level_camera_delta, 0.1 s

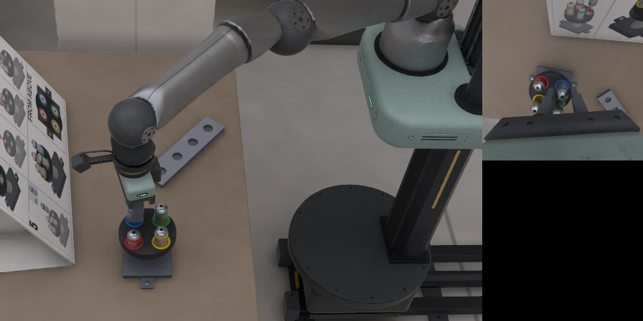R -84 1161 870, 0 100 0, -34 0 94, 31. Camera 1273, 7 76 65, 100 -9 0

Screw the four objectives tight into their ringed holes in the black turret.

R500500500500508500485
